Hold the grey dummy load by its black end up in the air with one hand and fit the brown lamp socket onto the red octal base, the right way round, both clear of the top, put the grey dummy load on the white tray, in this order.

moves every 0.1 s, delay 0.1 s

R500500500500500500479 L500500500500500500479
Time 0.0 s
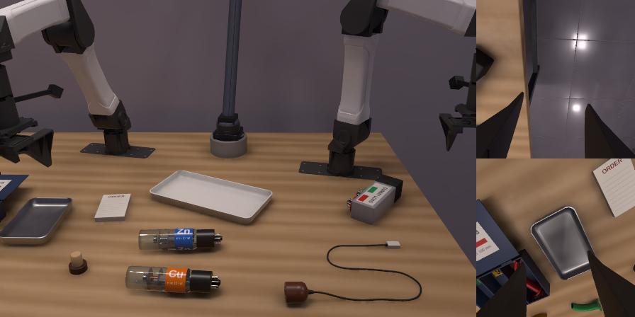C524 R397596456501600499597499476075 L614596465500600501597500477075

R501501498499499500500 L498499496501497500500
R503502495498497499500 L495498490502493499500
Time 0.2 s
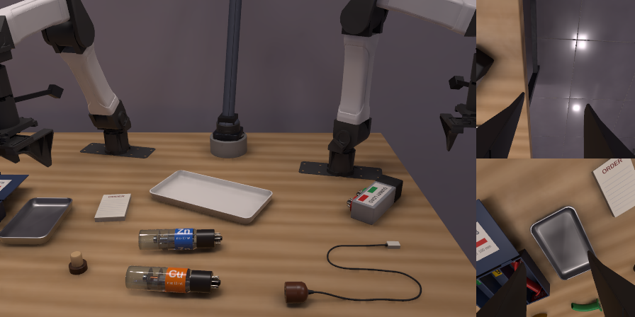C524 R397596456501600499597499476054 L613596465500600501597500477054

R505503492498495498500 L486497475502485498500
R507505490497493498500 L476497457502476496500
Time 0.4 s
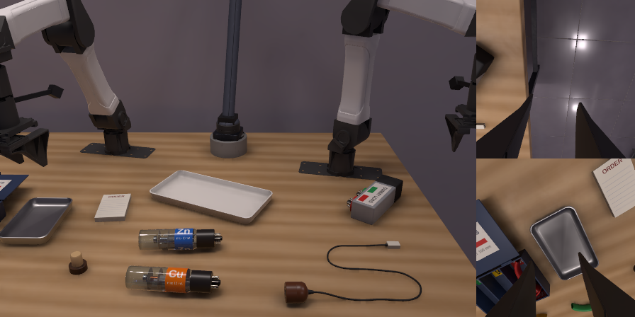C524 R397597455501600499597499477054 L613596462500600502598500479054

R509506488497491497500 L464497443501467495500
R510507488497490497500 L453498435500460495500
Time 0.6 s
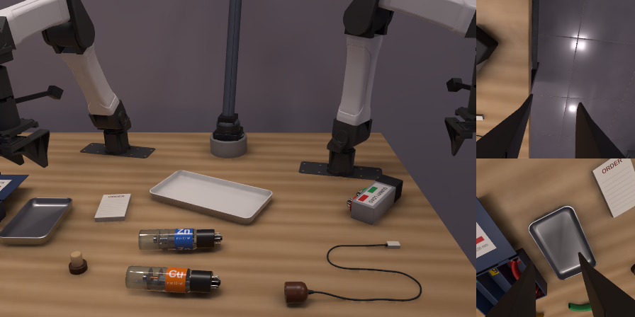C524 R398597454502600498598498480054 L608595454502600502599498487054

R510507487497490497500 L445499435498457495500
R511507487497489497500 L439501437498455495500
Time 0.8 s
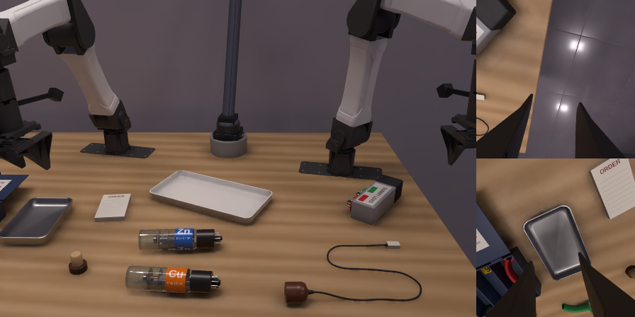C524 R399598453503600497599497484054 L601595443504600501600496502054

R512507487497489497500 L436503440497455495500
R512508487498489497500 L434505442497456495500
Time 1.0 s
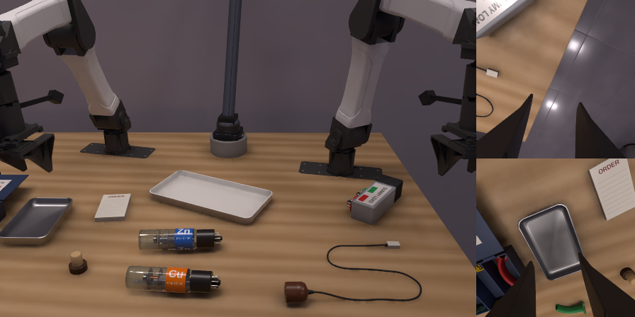C524 R401599451504600497599496489054 L592595434505600500598495519054

R513508487498489497500 L432507445496456495500
R513509488498489498500 L430509448496455495500
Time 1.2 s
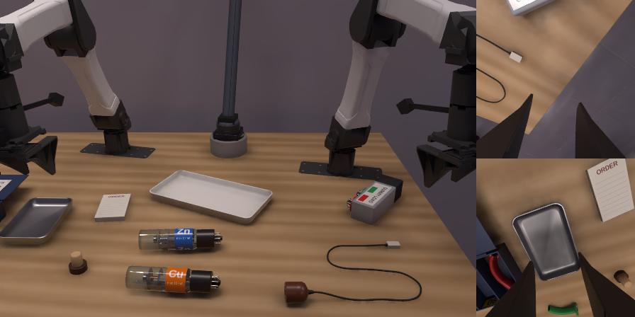C524 R403600450505600497600495494054 L582596425507600500593494535054

R514508489498489498500 L428511451496454495500
R515508489498489497500 L427514453496454494500
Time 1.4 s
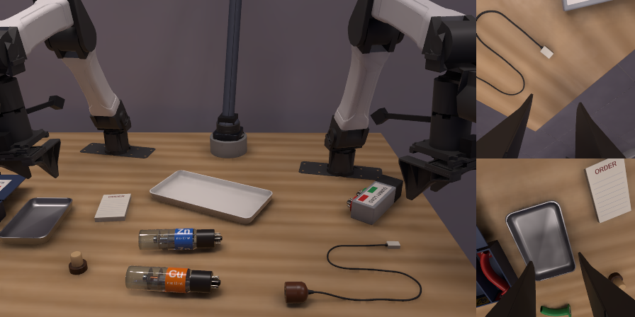C524 R405601448506600496600494499054 L571598418509600499586493551054

R515509489498489497500 L426516456495454494500
R516509490498488497500 L426518459495454494500
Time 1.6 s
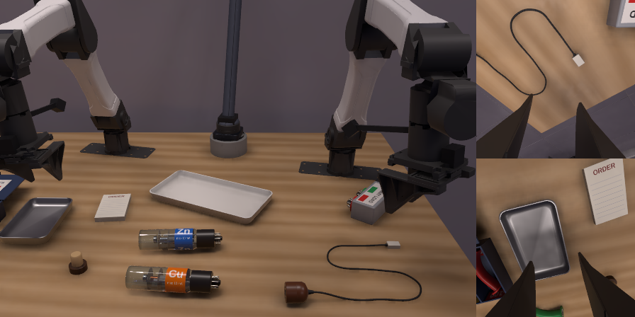C524 R407602447507600497600493504054 L559600411511599498576493565054

R516509490498488497500 L425519463494454494500
R517509490498489497500 L424522466492454494500
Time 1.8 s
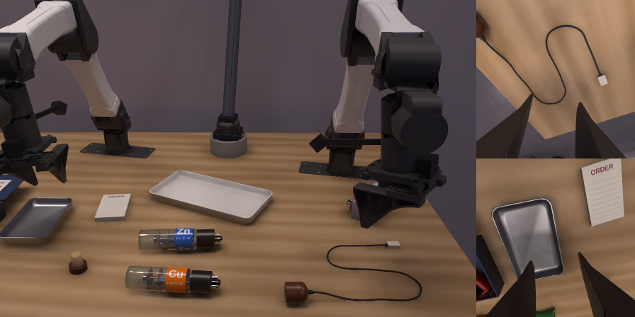C524 R409604446508600496599493509054 L547602405513599498563493578054

R516509491498489497500 L425522472492456494500
R515507491498490497500 L430521477491458495500
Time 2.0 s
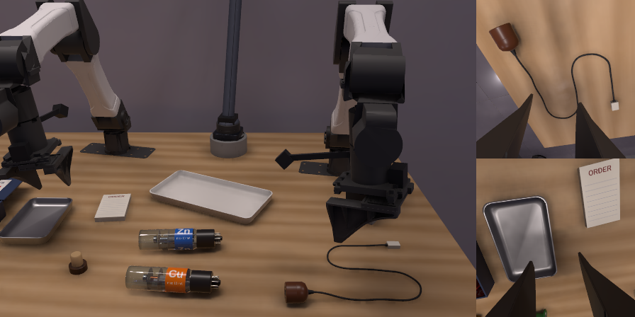C524 R411605445509600497599492514054 L535606401515599497548495587054

R513506492498491498500 L442518481491463495500
R510505493 L458514487493470496500
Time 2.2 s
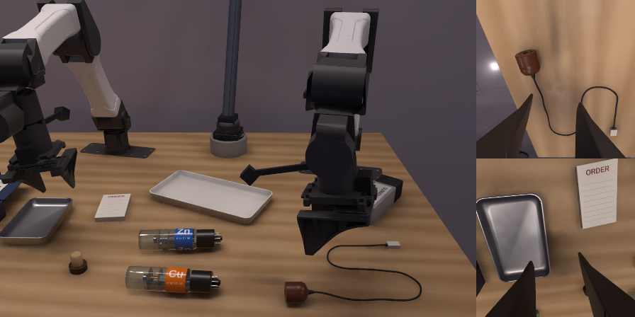C524 R413606444510599497598491518054 L524608399517598496534498594054

R507504494499495498500 L475509491495477497500
hold
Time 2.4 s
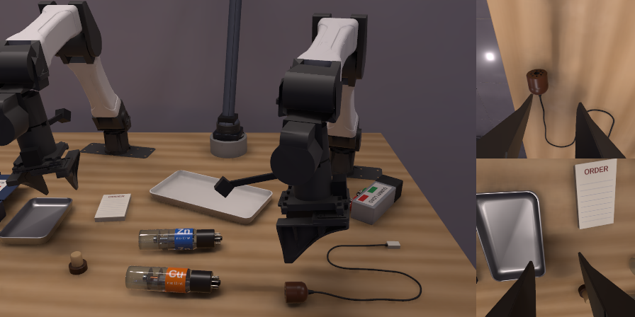C524 R414606444510599496597491521054 L518610397519598495522501597054

L498503498
L501502499
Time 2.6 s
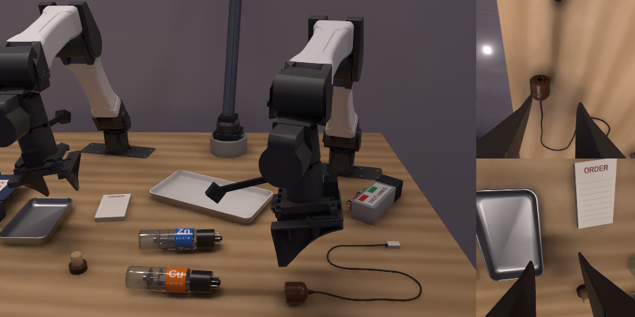C524 R415606443511599496597490521054 L517610397519598495517502599054

hold
hold
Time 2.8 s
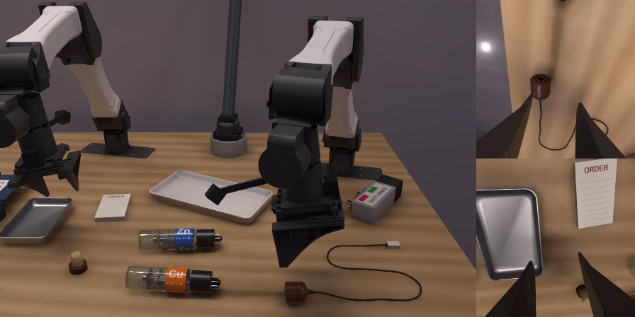C524 R415607443511599496597490522054 L517611397520598495515502599054

L502503498501498501500
L503507496504498505500
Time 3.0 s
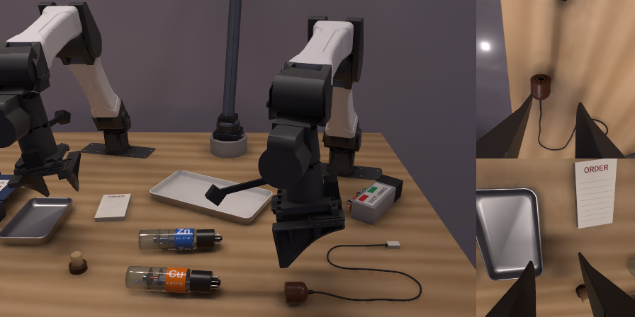C524 R415607443511599496597490522054 L517611396520598495515502599054

L505513493506496509500
L507518489508493512500
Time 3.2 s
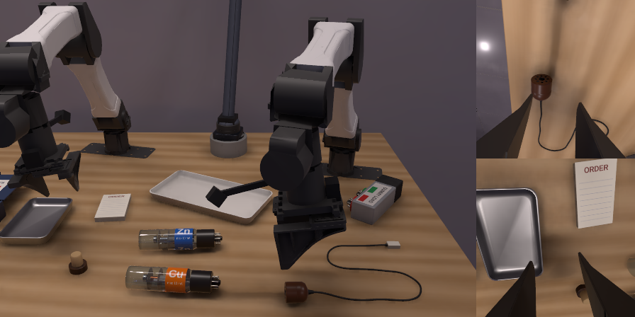C524 R415607443511599496597490522054 L518612395518598497513501599054

L507523487508493513500
L504526484506493513500
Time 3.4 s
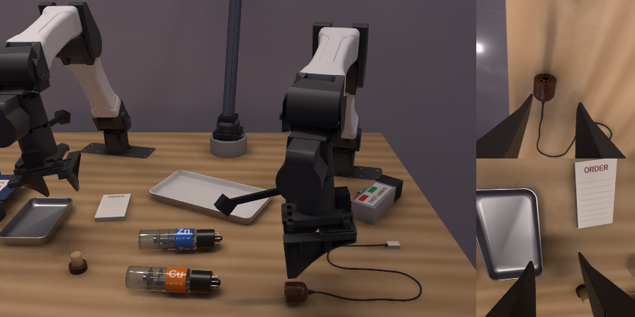C524 R415607443511599496597490522054 L520615393513599502508497600054

L501527486504495512500
L498525489501497509500
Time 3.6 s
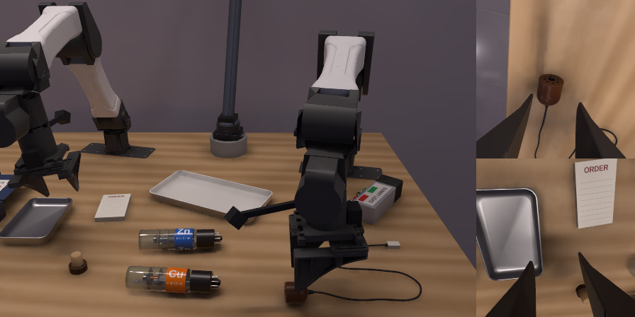C524 R415607443511599496597490522054 L522619391508600506505494600054

L496519492
L495515495
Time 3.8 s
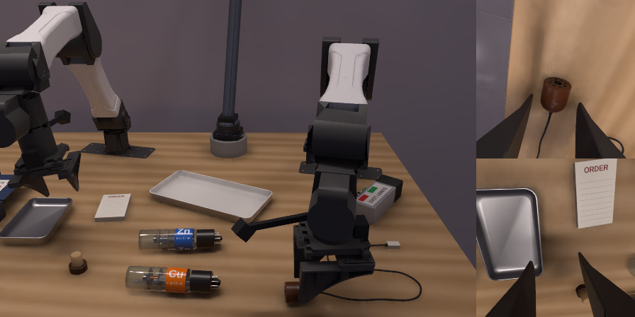C524 R415607443511599496597490522054 L522622390505600506503494600054

L495511496
hold
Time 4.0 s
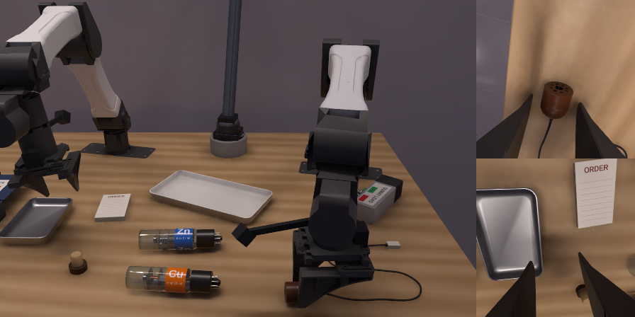C524 R415607443511599496597490522054 L521624390504600506503494600054

L497505497
hold
